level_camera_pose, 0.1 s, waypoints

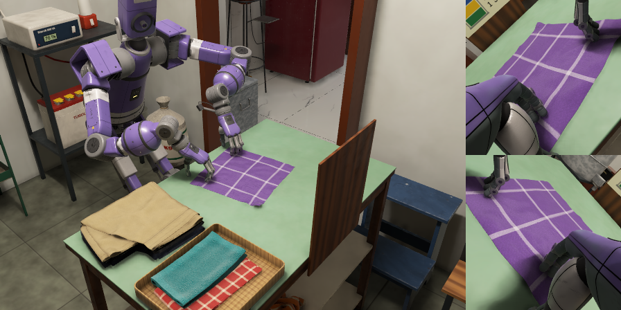R -144 950 1349, -6 100 1, 99 6 -12, 54, tips 15 13 124, 21 81 125, 4 81 125, -13 82 121. L -36 949 1530, -3 100 5, -55 -6 83, 54, tips 15 -12 124, 21 -82 125, 4 -82 125, -12 -82 122. Base. Camera 1766, -1 54 84, 100 2 0
R464737587494600501599506488054t500500500i500500500m500500500r500500500 L491737633497600505445494583054t500500500i500500500m500500500r500500500 B500500500

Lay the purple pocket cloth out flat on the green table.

R461738590493600501599507489054m500499500 L490738635497600506445493583054i500501500m500501501r500499500
